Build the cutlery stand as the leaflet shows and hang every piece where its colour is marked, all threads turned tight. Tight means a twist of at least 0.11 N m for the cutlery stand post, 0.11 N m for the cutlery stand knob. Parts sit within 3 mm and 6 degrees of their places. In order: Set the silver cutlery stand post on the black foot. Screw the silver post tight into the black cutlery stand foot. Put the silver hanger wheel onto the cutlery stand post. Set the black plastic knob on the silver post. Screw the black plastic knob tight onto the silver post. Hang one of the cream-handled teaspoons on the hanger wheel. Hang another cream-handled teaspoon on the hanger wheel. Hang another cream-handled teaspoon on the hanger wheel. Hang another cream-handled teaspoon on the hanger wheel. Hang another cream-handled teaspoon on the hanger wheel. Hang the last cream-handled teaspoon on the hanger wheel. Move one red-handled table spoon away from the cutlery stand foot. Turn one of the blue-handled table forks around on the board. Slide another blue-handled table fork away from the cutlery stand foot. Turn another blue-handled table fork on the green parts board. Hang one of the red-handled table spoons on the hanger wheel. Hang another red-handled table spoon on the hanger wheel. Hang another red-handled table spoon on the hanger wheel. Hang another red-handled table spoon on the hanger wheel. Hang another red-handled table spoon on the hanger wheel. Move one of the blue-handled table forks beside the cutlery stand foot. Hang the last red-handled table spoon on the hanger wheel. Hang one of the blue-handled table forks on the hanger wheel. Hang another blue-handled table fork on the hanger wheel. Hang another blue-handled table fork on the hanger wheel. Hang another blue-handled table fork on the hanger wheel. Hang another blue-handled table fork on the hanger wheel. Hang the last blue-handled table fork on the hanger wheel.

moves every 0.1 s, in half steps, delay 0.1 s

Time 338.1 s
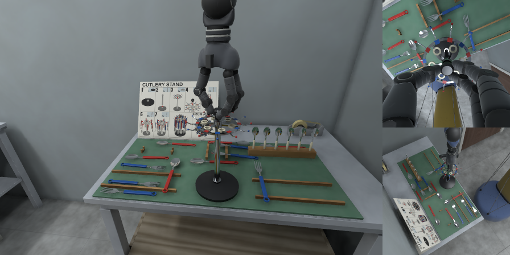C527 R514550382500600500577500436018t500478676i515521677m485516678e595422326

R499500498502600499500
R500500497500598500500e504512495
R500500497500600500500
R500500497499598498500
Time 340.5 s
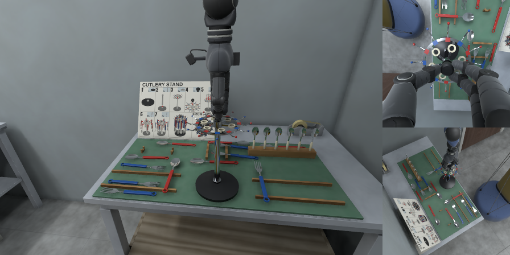C527 R515550381500600501521499598018t500478676i515521677m485516678e597428324

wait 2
R498498497
hold
R496498498
hold
R498498497
hold
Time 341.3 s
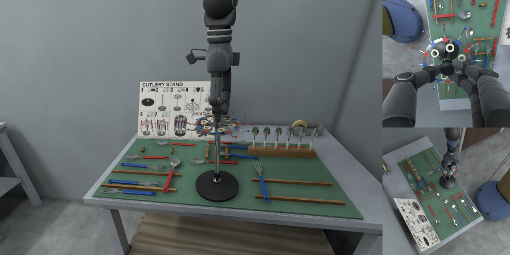C527 R515550381501600500527500596018t500478676i515521677m485516678e597428324

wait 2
Rt500507497i500493498m500496498
Rt500502499i500498499m500499499
Rt500499500i500501500m500501500
Rt500498500i500502500m500502500
Rt500496500i500503500m500503500
Rm500503500
Rt500498500i500502500m500503500
R497496500
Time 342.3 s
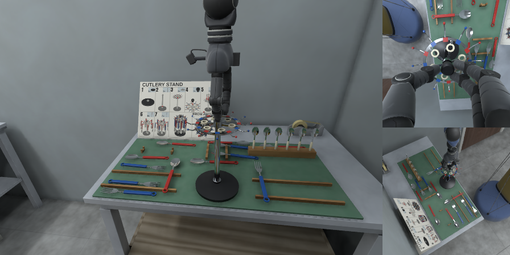C527 R515550381500600500527500596025t500474676i515525678m485519678e597428324

R497496500500494500500m500505500
R496498498500472500500i500498500
R496500498500446500500i500499500
R497500500500422500500e500496497
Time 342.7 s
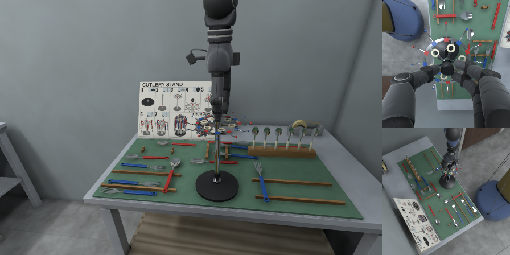C527 R515550381500600500518500598028t500474676i515526678m485524678e597428324

R497498500500408500500
R497496500500406500500e500492497
R497496500499404498500
R497498500499404498500
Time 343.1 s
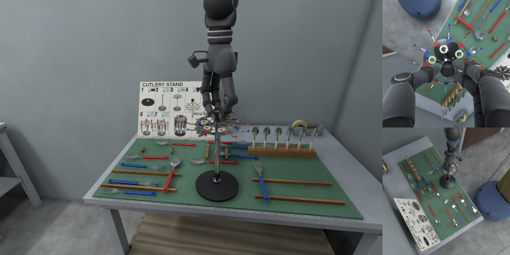C527 R515550381500600500455500589028t500474676i515525678m485525678e597427324

R497498500500404500500e500494497
R497496500500404500500
R497496500500404500500e497492502
R497496500500404500500
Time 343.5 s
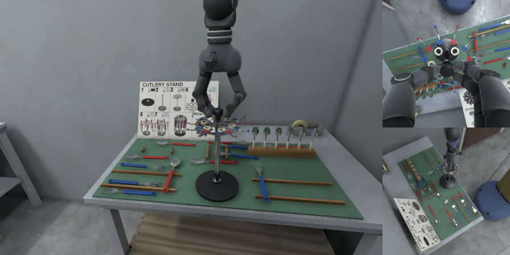C527 R515550382500600500407500537028t500474676i515525678m485525678e596425325

R497496500500404500500
R496498498499404498500e500494500
R494498499500404500500
R494498499500404500500e497490502
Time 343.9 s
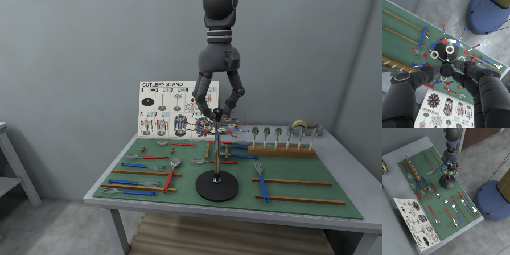C527 R515550382500600500406500466028t500474676i515525678m485525678e595423326

R496496498500404500500
R496496498500404500500
R496498495500404500500e499492498
R495496496500404500500
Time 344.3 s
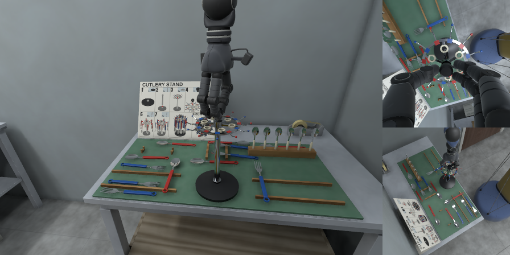C527 R514550382500600500453500412029t500474676i515525678m485525678e595421326

R495496496500406500500
R498498497500406500500e499492498
R498498497500404500500
R498496497502404499500
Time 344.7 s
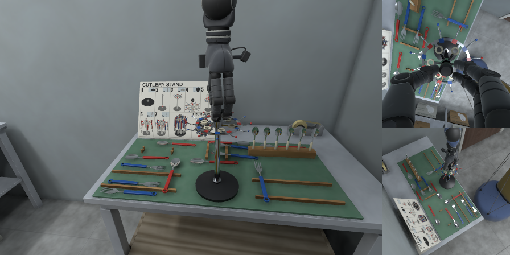C527 R514550382500600500523500403029t500474676i515525678m485525678e594418327

R498498497500404500500e497490502
R498498497499402498500
R498496497500404500500
R499498496500406500500e501494494
